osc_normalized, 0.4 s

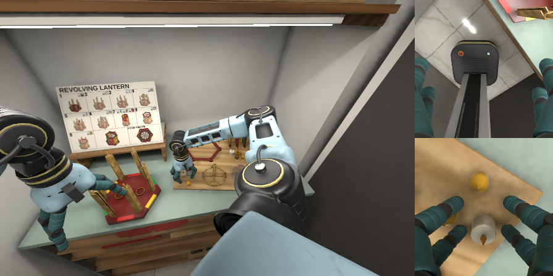R 411 -401 830, 0 0 -100, 52 85 0, 40, tips 19 -28 131, 19 28 131, -19 28 131, -19 -28 131. L 404 -80 1084, 0 0 -100, 0 -100 0, 112, tips 19 66 131, 19 -66 131, -19 -66 131, -19 66 131. Base. Head -60 39. Camera 97 -77 1427, 39 -67 -63, -86 -50 0

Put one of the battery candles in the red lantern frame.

[-0.001, -0.004, -0.002, 0.000, 0.000, 0.000, 0.51, 0.000, 0.041, -0.006, 0.000, -0.044, -0.007, 0.000, -0.044, -0.007, 0.000, 0.044, -0.007, 0.000, 0.000, 0.000, 0.000, 0.000, 0.000, -1.00, 0.000, 0.000, 0.000, 0.000, 0.000, 0.000, 0.000, 0.000, 0.000, 0.000, 0.000, 0.000, 0.000, 0.000, 0.000, 0.000, 0.000]
